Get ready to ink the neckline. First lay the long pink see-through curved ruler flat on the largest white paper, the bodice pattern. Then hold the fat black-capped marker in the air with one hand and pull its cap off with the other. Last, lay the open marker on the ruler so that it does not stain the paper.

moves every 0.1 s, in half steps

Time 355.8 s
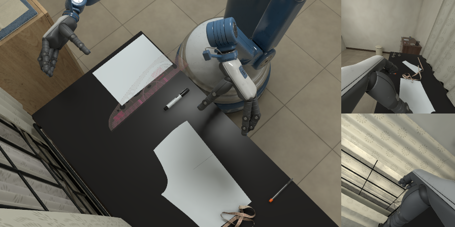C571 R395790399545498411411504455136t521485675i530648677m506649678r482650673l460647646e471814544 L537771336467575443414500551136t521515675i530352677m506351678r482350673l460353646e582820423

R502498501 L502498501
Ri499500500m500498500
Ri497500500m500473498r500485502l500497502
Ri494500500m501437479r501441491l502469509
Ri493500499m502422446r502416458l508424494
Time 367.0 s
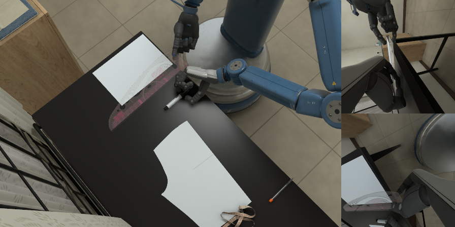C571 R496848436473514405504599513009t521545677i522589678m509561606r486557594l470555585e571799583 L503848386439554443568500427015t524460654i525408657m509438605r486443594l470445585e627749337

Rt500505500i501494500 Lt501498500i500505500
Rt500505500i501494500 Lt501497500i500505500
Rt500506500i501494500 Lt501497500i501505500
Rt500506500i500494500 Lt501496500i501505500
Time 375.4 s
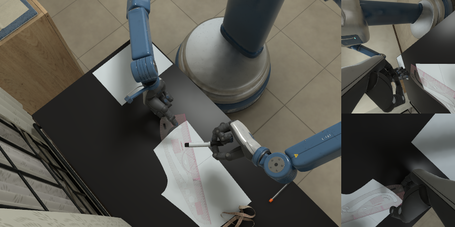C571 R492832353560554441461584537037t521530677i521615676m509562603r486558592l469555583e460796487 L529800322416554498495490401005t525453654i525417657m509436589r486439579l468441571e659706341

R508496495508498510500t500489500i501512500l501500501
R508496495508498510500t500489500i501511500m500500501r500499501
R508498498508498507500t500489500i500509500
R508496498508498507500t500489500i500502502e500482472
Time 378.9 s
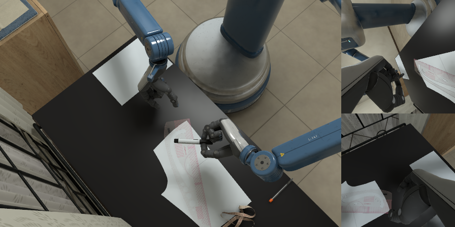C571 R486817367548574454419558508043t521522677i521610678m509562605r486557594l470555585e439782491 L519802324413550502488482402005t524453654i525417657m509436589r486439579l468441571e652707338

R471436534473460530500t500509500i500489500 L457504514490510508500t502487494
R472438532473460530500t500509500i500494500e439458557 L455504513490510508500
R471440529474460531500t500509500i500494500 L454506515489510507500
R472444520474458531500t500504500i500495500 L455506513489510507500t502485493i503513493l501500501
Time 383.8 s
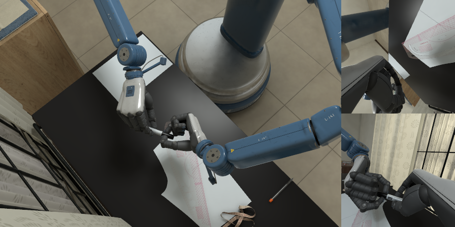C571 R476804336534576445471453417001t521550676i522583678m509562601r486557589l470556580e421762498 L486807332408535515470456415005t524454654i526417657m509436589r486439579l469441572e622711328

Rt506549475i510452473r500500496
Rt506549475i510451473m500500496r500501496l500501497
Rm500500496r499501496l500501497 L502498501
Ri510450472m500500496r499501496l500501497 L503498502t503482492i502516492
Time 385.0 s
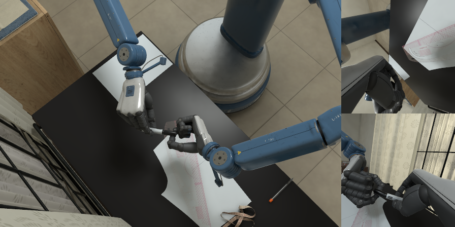C571 R475804336535576445471453417000t521552676i523583678m509564589r485560580l469559572e421762498 L492807330408535515470456415000t528442651i527428653m509436588r486439579l469441572e627711329

L534498490
L539498488t501475486i506525483
L527498493t501475485
Li506526482
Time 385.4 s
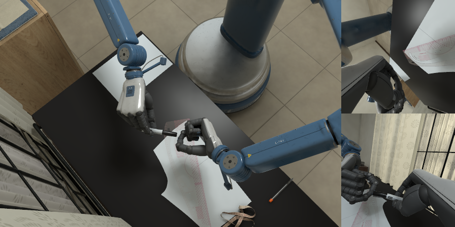C571 R476804336535576445471453417000t521552675i523584678m509564589r485561580l469559572e421762498 L499807328407535515470456415000t528442652i527428655m509436588r486439579l469441572e632711330

Lt501474484
Lt502475484
L503496502t501481488i505518486m500500503r500501502l501501502
Rt508547476 L507496500t498500497i501499496m500500506r500500505l500501504
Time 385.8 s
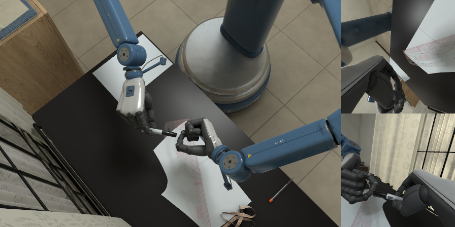C571 R475804336534576445471453417000t521552675i523584678m509564589r485561580l469559572e421762498 L499807328408535515470456415000t528442652i527428655m509436588r486439579l469441572e632711330

Lt497518503i498479501m500500510r500505509l502504508
L503498502t496523503i497475503m500501509r500502507l501502506
L502496504
Lt499509500m500501507r500500503l500500502
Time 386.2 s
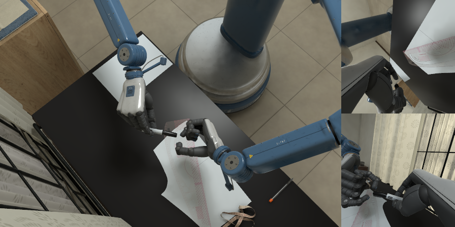C571 R476804336534576445471453417000t521552675i523584678m509564589r485561580l469559572e421762498 L500807327408535515470456415020t524462654i524404657m509437600r486442588l470444580e633711331

L500494504t500501500i500499500m500501506r500500503l500500502
L500494504l500500502
L497494505r500500503l501500502
L493494508t500499500l501500502
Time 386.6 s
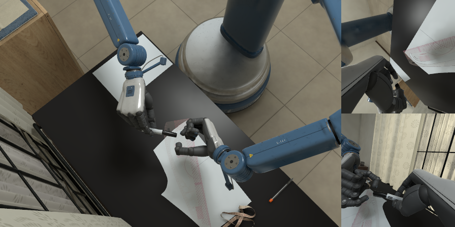C571 R476804336534576445471453417000t521552675i523584678m509564589r485561580l469559572e421762498 L500806328408535515470456415021t524463654i524403657m509438605r486442591l469444582e633711331

L485494510i500501499r500501502l501500502
L478496510l500501502
L471496513t500499500i500501500r500501501
L468496516i500501500l500500501
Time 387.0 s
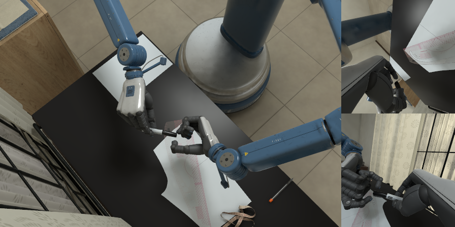C571 R476804336534576445471453417000t521552675i523584678m509564589r485561580l469559572e421762498 L495806330408535515469456415020t524463654i524404656m509438605r486443593l470445585e630711330

L471496513
L477496512
L486496508
hold
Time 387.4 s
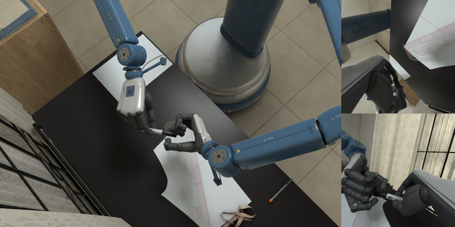C571 R476804336534576445471453417000t521552675i523584678m509564589r485561580l469559572e421762498 L490806331408535515469456415019t524462654i524404656m509438605r486443594l470444585e626711329

hold
Rt509547476i510449471
hold
Lt500498500i500502500
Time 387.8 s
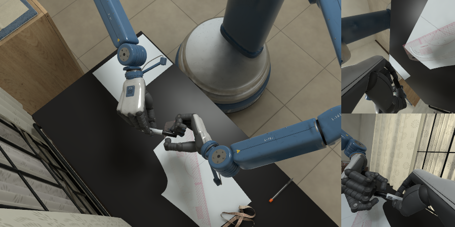C571 R476804336534576445471453417000t521552675i523584678m509564589r485561580l469559572e421762498 L490806331408535515470456415019t524462654i524404656m509438605r486443594l470444585e626711329

L500496504t500496500i500505500
L499494506
Lt500497500i500505500
Lt500498500i500505500
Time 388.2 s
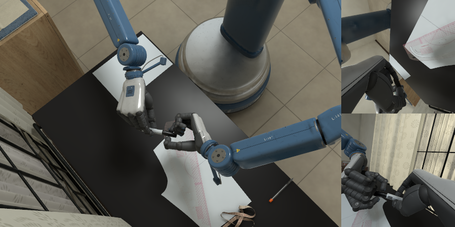C571 R476804336534576445471453417000t521552675i523584678m509564589r485561580l469559572e421762498 L490805332408535515470456415013t524459654i525409656m509438605r486443594l470444585e626711329

Lt500498500
Lt500498500i501505500
Lt500497500i501505500
Lt500497500i501505500
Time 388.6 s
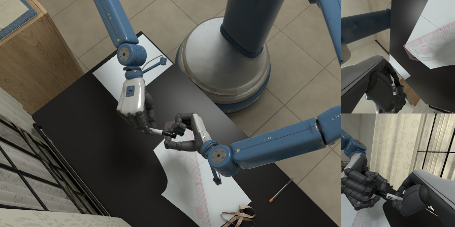C571 R476804336534576445471453417000t521552675i523584678m509564589r485561580l469559572e421762498 L490805332408535515470456415008t524456654i525415657m509438605r486443594l470444585e626711329

Lt500496500i500501500
Lt500497499i500504498m500500499r500500499l500500499
Lt501490496i501510495m500500496r500499496l501500496
Lt502485493i503517491m500501495r500500496
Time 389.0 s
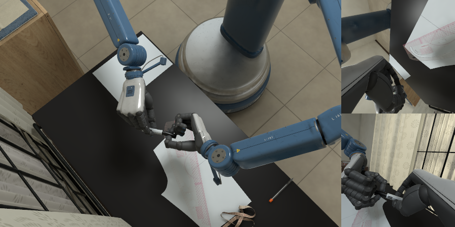C571 R476804336534576445471453417000t521552675i523584678m509564589r485561580l469559572e421762498 L490805332408535515470456415003t524453654i526418656m509438603r486443591l470444583e626711329

Lt502484492i503516491m500500495r500500496l501499496
Lt502483493i503517491m500500495r500500496l501499496
Lt503483493m500500495r500500496
L504496500m500500496r500499496l501499497
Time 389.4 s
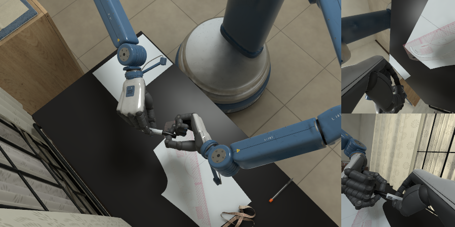C571 R476804336534576445471453417000t521552675i523584678m509564589r485561580l469559572e421762498 L490805332408535515470456415002t524452654i526418656m509439596r486443587l470443578e626711329

L507496500m500500496r500499496l500499497
L512496500m500500496r499499496l500499497
L515498497m500500496r499499496l500499497
L519498495
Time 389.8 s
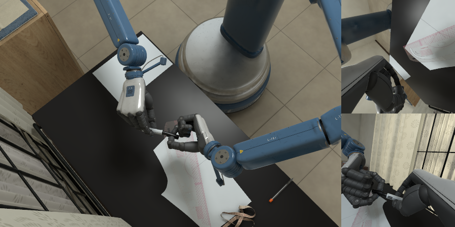C571 R476804336534576445471453417000t522552675i523584678m509564589r485561580l469559572e421762498 L493805331407535515470456415003t524452654i526418656m509439592r486442582l470442574e628711329

L521496496m500498498r500498498l500499498
L526496495
L532496493
L537498492m500499499r499498498e514496504
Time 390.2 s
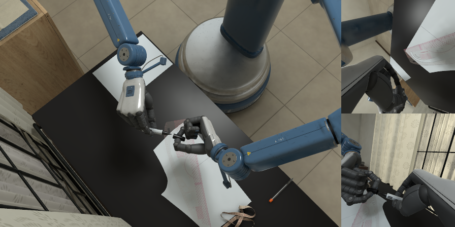C571 R476804336534576445471453417000t522552675i523584678m509564589r485561580l469559572e421762498 L498805329407535515470456415003t524452654i526418656m509437590r486440581l469441573e633711330

L541496489
L554496483
R503500502501502498500 L568500482501498498500
R511504504502510497500 L583510486506492497500
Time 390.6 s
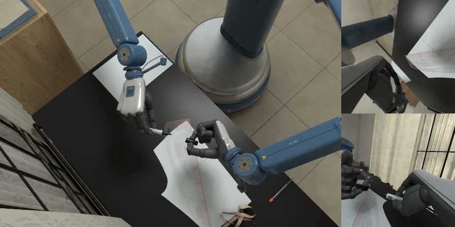C571 R476804336534576445470454417000t522552675i523584678m509564589r485561580l469559572e421762498 L511805325408535514471457415004t524452654i526418656m509436589r485439579l469441573e641710333

R520510505504518493500 L586520495512484495500
R529518506508524491500 L577532508517478491500
R533522503509528489500t509546477 L565538515521474489500
R536526502509532489500 L558542520522472487500
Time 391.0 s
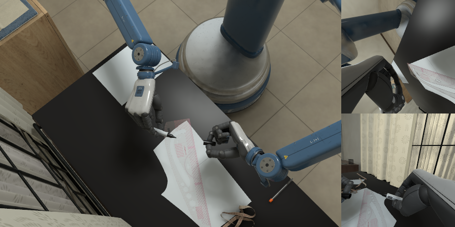C571 R482809337530577444452461421000t522552676i523584678m509564589r485561580l469559572e429774498 L527813326409540503484470406004t524452654i526418656m509436589r485439579l469441573e654712339

R536528505509534489500e566566479 L559542521522472487500
R539526505509534489500 L561540519521472489500
R537524504510534487500 L561540519521472489500
R539524505510534487500 L561542519521472489500
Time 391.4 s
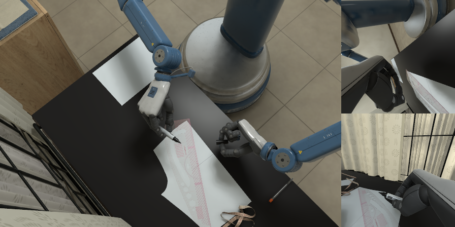C571 R489814337524578443431472433000t522552676i523584678m509564589r485561580l469559572e443787494 L540823329413549491503486401004t524452654i526418656m509436589r485439579l469441573e663713344

R539526505512534488500e575540463 L558542520521472489500
R539528505512534488500e575534460 L553544517521474489500
R537526504512534488500e578530458 L545548515517480491500
R536526502512536488500e581528457 L529556510510488494500
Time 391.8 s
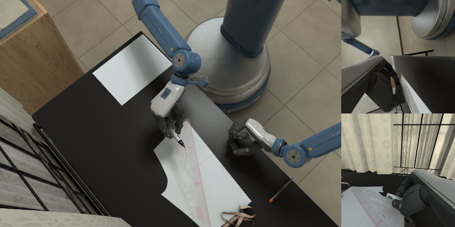C571 R497821337518581444415484450000t522552676i523584678m509564589r485561580l469559572e458795488 L551834331419557483519499402004t524452654i526418656m509436589r485439579l469441573e668714347

R538524502512534488500e578520455 L513558505504494498500
R540526503512534488500e563504449 L502552504501498498500
R537526504511534490500e549490445 L501538503
R535528504511532490500e539482446 L501516503
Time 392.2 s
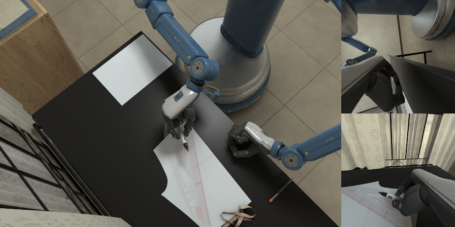C571 R504827338512583446404496472000t522552676i523584678m509564589r485561580l469559572e471797479 L552844331420557483521500402004t524452654i526418656m509436589r485439579l469441573e662718344

R528534503508526491500e527478451 L502502504
R520546502506516494500e503474460
R508556502504508498500e484470468
R501550503503502499500e478470475
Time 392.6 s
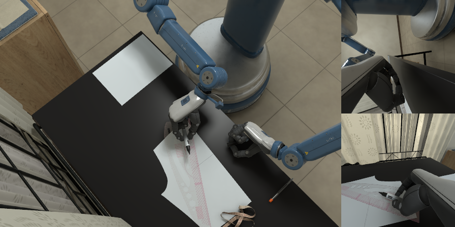C571 R507838338509584447401500483000t522552676i523584678m509564589r485561580l469559572e472793472 L552844331420557483521500402004t524452654i526418656m509436589r485439579l469441573e662718344

R498536503e483476481
R500516504e491486488
hold
R501496503
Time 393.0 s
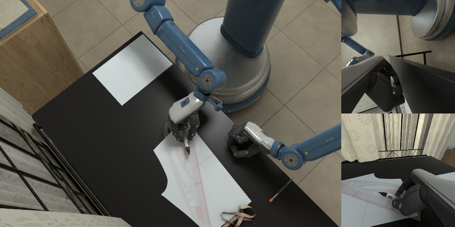C571 R507841338509585447402500483000t522552676i523584678m509564589r485561580l469559572e469790470 L552844331420558483521500402004t524452654i526418656m509436589r485439579l469441573e662718344

hold
L499498502
R501502503 L499502502
R501506503 L499506502
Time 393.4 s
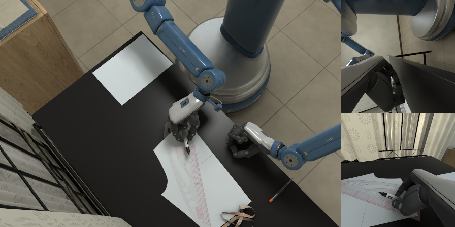C571 R507842338509585448402500482000t522552676i523584678m509564589r485561580l469559572e470790470 L552845331420558483521500402004t524452654i526418656m509436589r485439579l469441573e662718344

R501508503 L501506503
R501506503 L501506503
R501506503 L501506503
R501506503 L501506503
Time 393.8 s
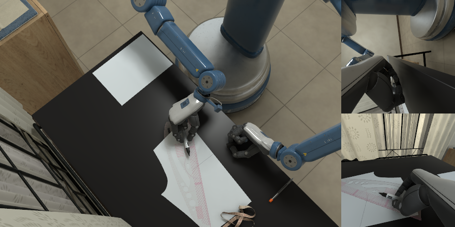C571 R507844338509585448402500482000t522552676i523584678m509564589r485561580l469559572e470790470 L552847331420557483521500402004t524452654i526418656m509436589r485439579l469441573e661719343

R501496503 L501496503
hold
R499496502
hold
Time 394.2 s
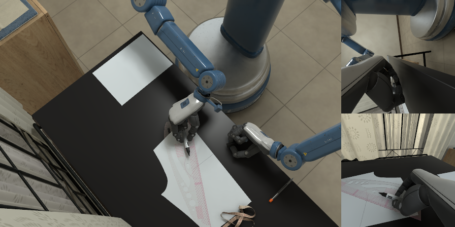C571 R507844338509585448402500482000t522552676i523584678m509564589r485561580l469559572e470791470 L552847331420557483521500402004t524452654i526418656m509436589r485439579l469441573e661719343

hold
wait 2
L501500503
L501504503
L499506502
